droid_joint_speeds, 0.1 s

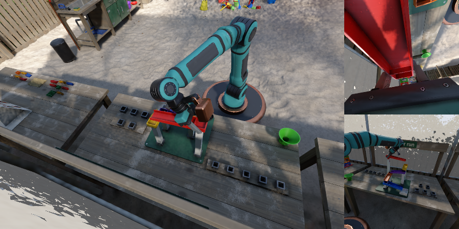R joints 20 14 77 36 102 -109, 757 -112 323, -3 62 -78, -100 -5 0, 50. Camera 1101 -25 893, -50 -31 -81, -40 91 -11

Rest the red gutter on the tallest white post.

[0.00, 0.00, 0.00, 0.00, 0.00, 0.00, 0.66]
